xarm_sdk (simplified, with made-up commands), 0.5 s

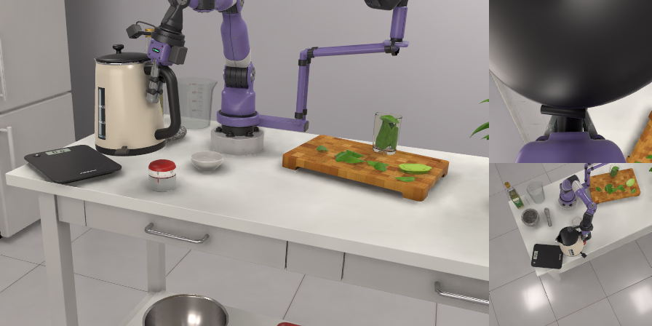R 377 -54 1119, 14 -23 -96, -98 11 -17, 4. Camera 1369 505 1388, -89 -31 -35, -34 94 3
arm.set_servo_cartesian([377.3, -53.6, 1119.0, -170.0, -12.0, -98.6])
arm.set_gripper_position(41)

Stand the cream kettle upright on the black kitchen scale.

arm.set_servo_cartesian([370.8, -181.8, 1113.8, -167.8, -15.7, -106.7])
arm.set_gripper_position(0)
